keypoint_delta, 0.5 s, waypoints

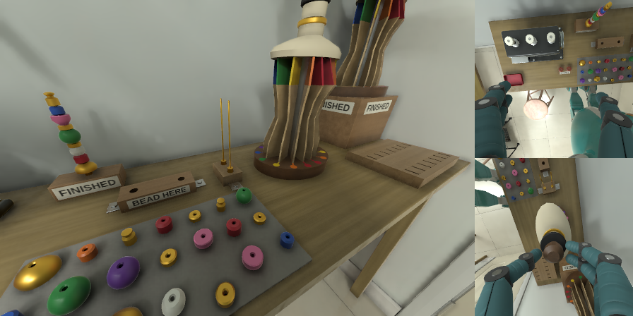R 145 -165 394, -1 100 -1, -30 1 95, 36, tips 0 -27 145, 12 26 146, -12 26 147. L -382 -155 31, 0 100 1, 95 0 33, 126, tips 0 75 145, 12 -74 147, -12 -74 147. Base. Head -19 27. Camera 972, 0 45 89, 100 0 0

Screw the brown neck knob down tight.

R499499500525501521479500479t500500500i500500500m500500500 L500500500 B500500500 E500499
